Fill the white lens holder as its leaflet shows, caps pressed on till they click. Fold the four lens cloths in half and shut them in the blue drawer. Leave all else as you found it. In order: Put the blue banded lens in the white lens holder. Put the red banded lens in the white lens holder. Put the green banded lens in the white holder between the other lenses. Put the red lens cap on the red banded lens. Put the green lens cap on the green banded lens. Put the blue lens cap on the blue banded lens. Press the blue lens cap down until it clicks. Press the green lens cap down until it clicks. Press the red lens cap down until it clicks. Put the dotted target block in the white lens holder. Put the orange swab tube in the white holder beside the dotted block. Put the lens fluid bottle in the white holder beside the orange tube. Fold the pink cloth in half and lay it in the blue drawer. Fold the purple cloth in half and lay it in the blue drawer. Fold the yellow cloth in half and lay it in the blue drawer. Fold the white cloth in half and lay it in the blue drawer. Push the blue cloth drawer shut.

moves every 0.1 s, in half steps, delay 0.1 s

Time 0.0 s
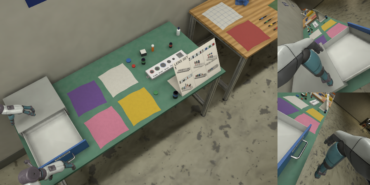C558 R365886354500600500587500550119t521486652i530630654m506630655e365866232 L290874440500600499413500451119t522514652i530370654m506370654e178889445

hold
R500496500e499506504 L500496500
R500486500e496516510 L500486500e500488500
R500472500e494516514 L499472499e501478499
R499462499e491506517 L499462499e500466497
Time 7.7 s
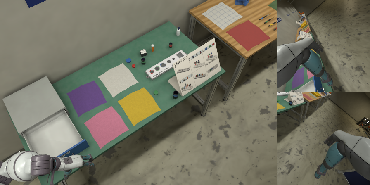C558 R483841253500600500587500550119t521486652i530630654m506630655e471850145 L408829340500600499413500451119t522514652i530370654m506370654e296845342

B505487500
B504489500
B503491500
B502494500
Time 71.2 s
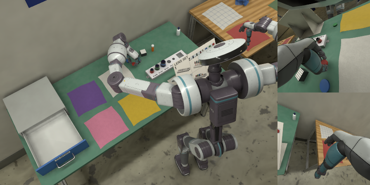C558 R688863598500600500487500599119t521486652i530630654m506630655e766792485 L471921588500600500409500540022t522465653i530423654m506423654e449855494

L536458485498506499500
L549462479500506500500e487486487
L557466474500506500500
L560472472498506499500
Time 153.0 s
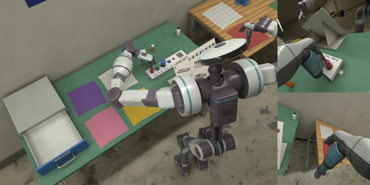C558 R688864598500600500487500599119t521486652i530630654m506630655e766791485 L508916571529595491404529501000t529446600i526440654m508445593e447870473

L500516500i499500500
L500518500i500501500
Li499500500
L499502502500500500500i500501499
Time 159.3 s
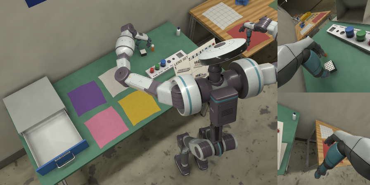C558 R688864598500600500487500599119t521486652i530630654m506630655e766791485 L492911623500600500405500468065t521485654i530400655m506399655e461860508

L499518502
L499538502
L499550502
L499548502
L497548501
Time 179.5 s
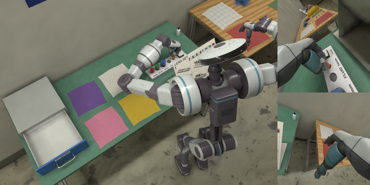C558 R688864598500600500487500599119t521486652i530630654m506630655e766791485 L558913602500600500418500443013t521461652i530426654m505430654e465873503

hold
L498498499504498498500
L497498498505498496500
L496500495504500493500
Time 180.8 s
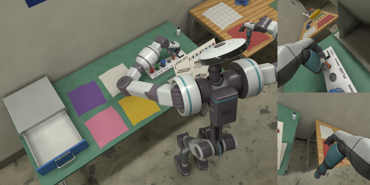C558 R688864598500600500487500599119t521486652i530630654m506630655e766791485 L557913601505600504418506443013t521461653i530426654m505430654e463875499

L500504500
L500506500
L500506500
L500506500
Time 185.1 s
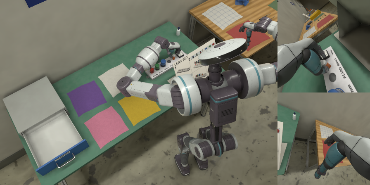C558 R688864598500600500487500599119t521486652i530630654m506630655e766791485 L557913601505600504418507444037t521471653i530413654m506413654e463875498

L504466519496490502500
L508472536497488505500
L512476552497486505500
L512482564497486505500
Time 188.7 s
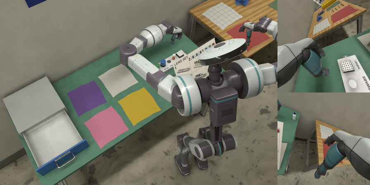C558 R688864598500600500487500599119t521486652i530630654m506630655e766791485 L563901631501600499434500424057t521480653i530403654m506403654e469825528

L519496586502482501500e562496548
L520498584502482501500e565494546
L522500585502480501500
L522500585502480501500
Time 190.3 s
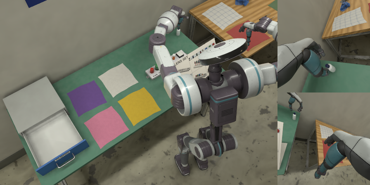C558 R688864598500600500487500599119t521486652i530630654m506630655e766791485 L575903680500600499465499406058t521481653i530403654m506403654e518829554

L494516501
L493530500
L493538500502498501500
L496544500
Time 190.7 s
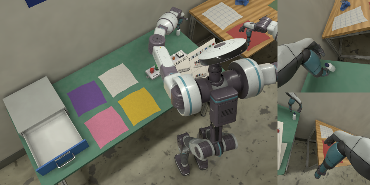C558 R688864598500600500487500599119t521486652i530630654m506630655e766791485 L574907680500600500465500406058t521481653i530403654m506403654e518831554

L500544500
L500544500
L500544500
L499532502
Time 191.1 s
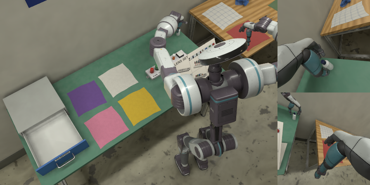C558 R688864598500600500487500599119t521486652i530630654m506630655e766791485 L573916680500600501465501406058t521481653i530403654m506403654e519836553

L503522499e506508502
L500512500e502500501
Le500498500
hold
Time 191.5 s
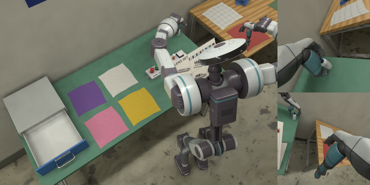C558 R688864598500600500487500599119t521486652i530630654m506630655e766791485 L573920680500600501465501406058t521481653i530403654m506403654e521839553

hold
Lt500496500i500501500m500501500
Lt500493500i500505500m500505500
hold
Lt500495500i500505500m500505500
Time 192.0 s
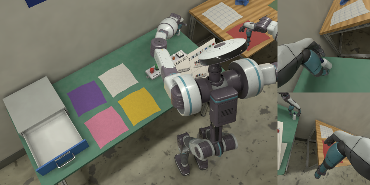C558 R688864598500600500487500599119t521486652i530630654m506630655e766791485 L573920680500600501465501406050t521476653i530406654m506406654e521838553

Lt500496500i500504500m500505500
Lt500496500i500504500m500505500
Lt500496500i500504500m500505500
Lt500496500i500504500m500505500
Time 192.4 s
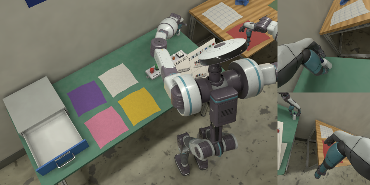C558 R688864598500600500487500599119t521486652i530630654m506630655e766791485 L573920680500600501465501406040t521471654i530411654m506412654e521838553

Lt500495499i500504500m500505500
Lt500495499i500504500m500505500
Lt500496500i500504500m500505500
Lt500497500i500504500m500505500
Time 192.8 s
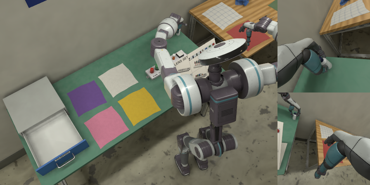C558 R688864598500600500487500599119t521486652i530630654m506630655e766791485 L573920680500600501465501406029t521466653i530416654m506418654e521838553

Lt500502500i500499500m500505500
Lt500500499i501500500m499500500
Lt500494498i500503499m500500499
Lt501488498i500507499m500501499
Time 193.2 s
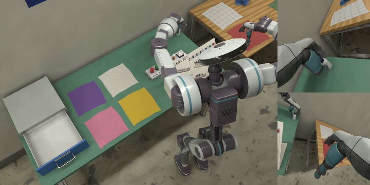C558 R688864598500600500487500599119t521486652i530630654m506630655e766791485 L573920680500600501465501406029t521467653i530416654m505421655e521838553

Lt500493499i500504499
Lt501494499i500505499m500503499
Lt501493499i500506499
Lt501492499
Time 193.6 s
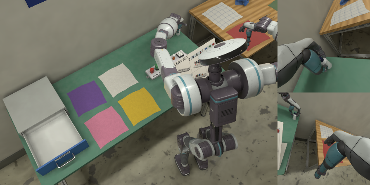C558 R688864598500600500487500599119t521486652i530630654m506630655e766791485 L573920680500600501465501406026t522465653i530417654m505421654e521838553

Lt501491498i499507498m501503499
Lt501490498
L500500500m500504499
hold
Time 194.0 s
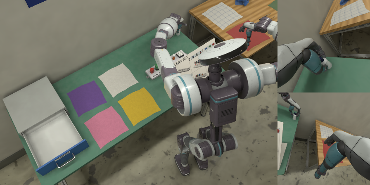C558 R688864598500600500487500599119t521486652i530630654m506630655e766791485 L573920680500600501465501406025t522465653i530418654m506421654e521838553

hold
L500498500t501489497i500507498
L500486500500502500500
L499472497498504499500i500508498
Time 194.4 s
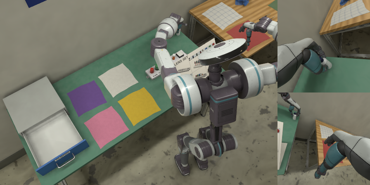C558 R688864598500600500487500599119t521486652i530630654m506630655e766791485 L573920680500600501465501406025t522465653i530418654m505422654e521838553

L496454491498508499500
L493444481498514499500t501488497
L485442464498524499500i500509498
L476450445498534499500t501486497m501504499e419480475
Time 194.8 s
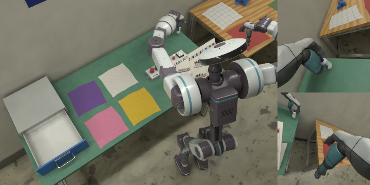C558 R688864598500600500487500599119t521486652i530630654m506630655e766791485 L573910677500600500458500409024t522465653i530418654m505422654e516835553

L467460425498538499500e404486465
L463464413498540499500e397492456
L461474404498540499500e401500454
L463478405498540499500e412504452
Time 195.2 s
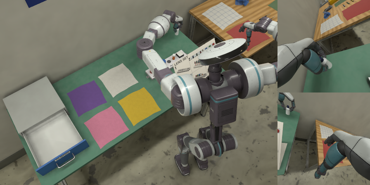C558 R688864598500600500486500599119t521486652i530630654m506630655e766791485 L566902661500600501435501424024t522464653i531418654m506422654e497831546

L466482412497540498500e429508455
L469488421496540500500e445514460
L469496429496540500500e457516468
L470496436496540500500e465512473
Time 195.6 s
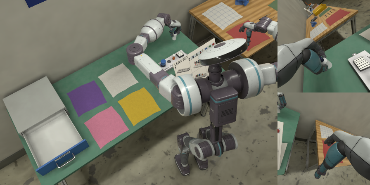C558 R688864598500600500487500599119t521486652i530630654m506630655e766791485 L560899644500600501417500445024t522464653i531418654m506422654e480833536

L469494440497540498500
L470494439497538498500
L469496440497538501500
L471496441497540501500
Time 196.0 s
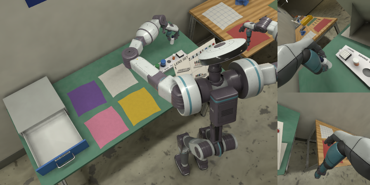C558 R688864598500600500486500599119t521486652i530630654m506630655e766791485 L553898631500600501405501469024t522464653i531418654m506422654e473835530

L474498443497540501500e484502485
L476498445497540501500e485500486
L479498444497540501500e487500487
L481500441496538500500e487504487
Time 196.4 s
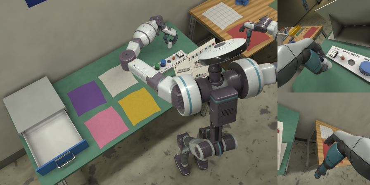C558 R688864598500600500487500599119t521486652i530630654m506630655e766791485 L548897619500600501400500497024t522464653i531418654m506422654e468836526

L487500438497538501500e488502490
L488506436497540501500e489504488
L496520429497540501500e488510485
L503538424497538501500e489518484
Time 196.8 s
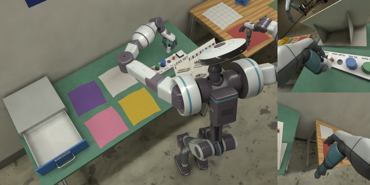C558 R688864598500600500487500599119t521486652i530630654m506630655e766791485 L545897606500600501403500525024t522464653i531418654m506422654e465837523

L508552439497530501500e495524490
L506554461497520501500
L505550482497510501500
L503536492
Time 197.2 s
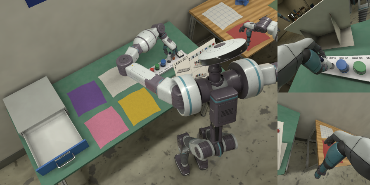C558 R688864598500600500487500599119t521486652i530630654m506630655e766792485 L547908595500600500410500543024t522464653i531418654m506422654e463841520

L501518498
hold
hold
L498502499500506500500
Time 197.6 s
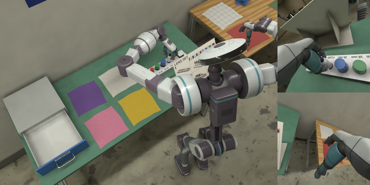C558 R688864598500600500487500599119t521486652i530630654m506630655e766791485 L547911595500600500410500543024t522464653i531418654m506422654e464844520

L498502499500512500500
L500504500500516500500
L500502500500520500500
L500504500500524500500
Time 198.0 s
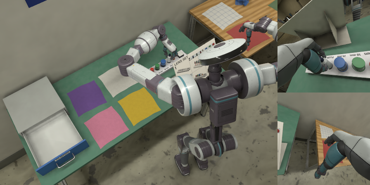C558 R688864598500600500487500599119t521486652i530630654m506630655e766791485 L547912595500600500414500551024t522464653i531418654m506422654e465844521

L500502500500524500500e517492518
L498502499500520500500
L497502501502514501500
L500504500
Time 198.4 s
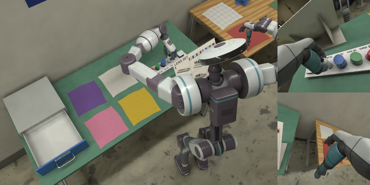C558 R688864598500600500487500599119t521486652i530630654m506630655e766791485 L546912595501600500423500564024t522464653i531418654m506422654e468843524

L500500500499502502500
hold
hold
L502500501
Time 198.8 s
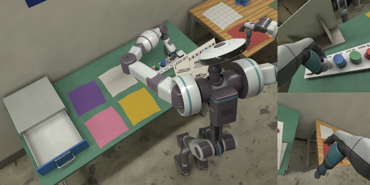C558 R688864598500600500487500599119t521486652i530630654m506630655e766791485 L546912595500600500424500565024t522464653i531418654m506422654e469843525

hold
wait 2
Lt502487497i499510498
L500502500
L500504500
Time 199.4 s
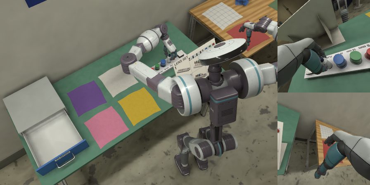C558 R688864598500600500487500599119t521486652i530630654m506630655e766791485 L546912595500600500424500565024t522464653i531418655m506422654e469843525

L500506500
L499506502
L500506500
L500506500
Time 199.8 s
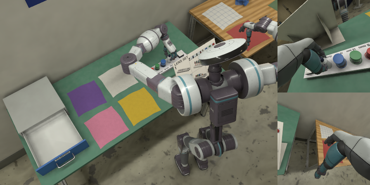C558 R688864598500600500487500599119t521486652i530630654m506630655e766791485 L546914595500600500424500565024t522464653i530418655m506422654e470844525

L500506500
L499506502
L500506500
L500506500
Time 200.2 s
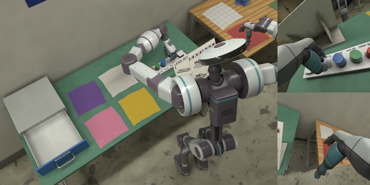C558 R688864598500600500487500599119t521486652i530630654m506630655e766791485 L546915595500600500424500565024t522464653i530418655m506422654e470845525

L500506500
L499506502
L499506502
L500506500
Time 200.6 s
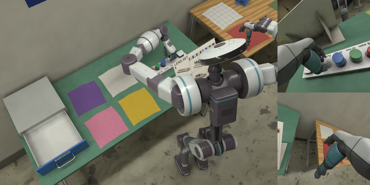C558 R688864598500600500487500599119t521486652i530630654m506630655e766791485 L546916595500600500424500565024t522464653i530418655m506422654e470845525

L500504500
L500504500
L500506500
L500506500
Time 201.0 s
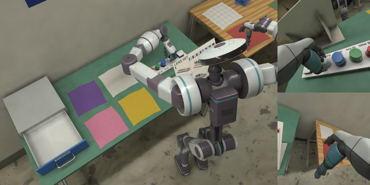C558 R688864598500600500487500599119t521486652i530630654m506630655e766791485 L546917595500600500424500565024t522464653i530418655m506422654e470846525

L499506502
L499506502
L500508500500498500500
L500500500500500500500t502486496i499510497m500503499
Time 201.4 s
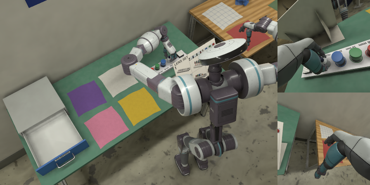C558 R688864598500600500487500599119t521486652i530630654m506630655e766791485 L546918595500600500424500565024t522464653i530418655m506422654e471847525

hold
hold
hold
hold
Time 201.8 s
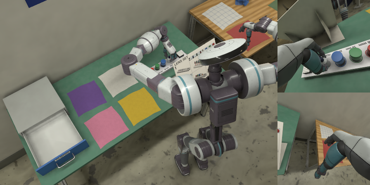C558 R688864598500600500487500599119t521486652i530630654m506630655e766791485 L546918595500600500424500565024t522464653i530417655m506422654e471847525

hold
Lt501491498i500507499m500502500
L500500500500498500500t500498500i500502500m500501500
Lt500501500i500499500m500499500
hold
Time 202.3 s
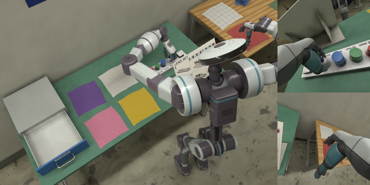C558 R688864598500600500487500599119t521486652i530630654m506630655e766791485 L547918595500600500424500564025t522465653i530417655m505422655e471847525

Lt500500499i500499500m500499500
Lt500501500i500499500m500498500
Lt500503500i500496500m500496500
Lt500508500i500492500m500489500
Lt500510500i500490500m500488500
Li499494500
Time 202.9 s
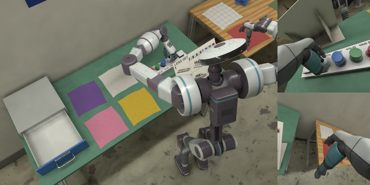C558 R688864598500600500487500599119t521486652i530630654m506630655e766791485 L546918595500600500423500564035t522469653i530412655m505417655e470847525

Li499499500
Li500502500
L500496500
L500484500
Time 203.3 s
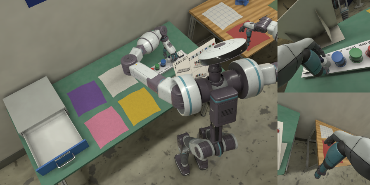C558 R688864598500600500487500599119t521486652i530630654m506630655e766791485 L546918595500600500424500564049t522477653i530407655m505408655e470847525

L500466500t499500500
L500444500
L496426500502496501500e483464497
L482422495500484500500e469460482
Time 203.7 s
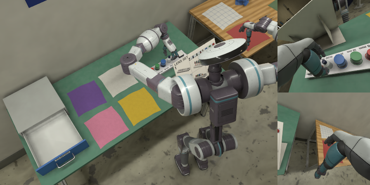C558 R688864598500600500487500599119t521486652i530630654m506630655e766791485 L547909595500600500423500564049t521477653i530408655m505408655e469844525

L463428491500474500500e452464463
L441442484501466498500e440474445
L430454479501462498500e434480432
L433468474499460497500e437486427
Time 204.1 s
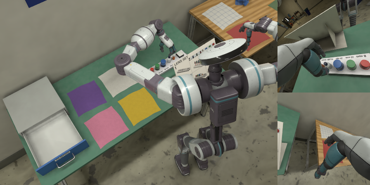C558 R688864598500600500486500599119t521486652i530630654m506630655e766791485 L538895593499600501412499548049t521477653i530408655m505408655e460837518

L444478472498460499500e443488426
L450484471498460499500e447490426
L450486471500460500500e449488423
L448486470501460498500e453488421
